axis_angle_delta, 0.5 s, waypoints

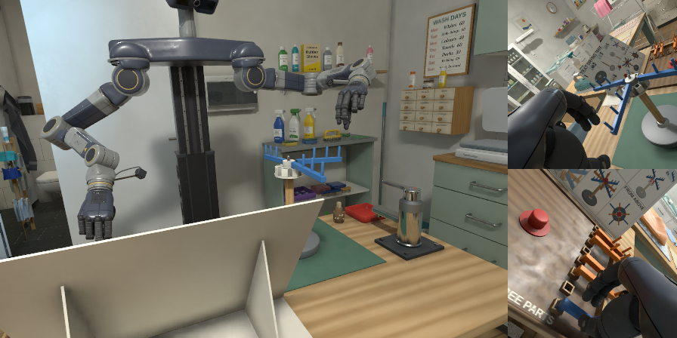R 398 -319 62, 5 -12 -99, 100 1 5, 16, tips 15 32 125, 23 63 126, 6 63 125, -10 40 66, -21 39 59. L 443 375 322, 22 -27 -94, -60 72 -35, 40, tips 15 -19 125, 24 -74 125, 6 -74 125, -10 -40 66, -21 -39 59. Base. Camera 1178 -178 402, -92 32 -23, 34 94 -5

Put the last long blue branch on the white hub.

right position: 0.0 0.0 -2.2; gripper: 1.6; thumb: 0.0 0.0 0.0; ring: 0.0 0.0 0.0; little: 0.1 0.0 0.0
left position: 0.0 0.0 0.0; gripper: 3.9; thumb: 0.0 0.0 0.0; index: 0.0 0.0 0.0; middle: -0.1 0.0 0.1; ring: 0.0 0.0 -0.1; little: 0.0 0.0 0.0
base: 0.0 0.0 0.0
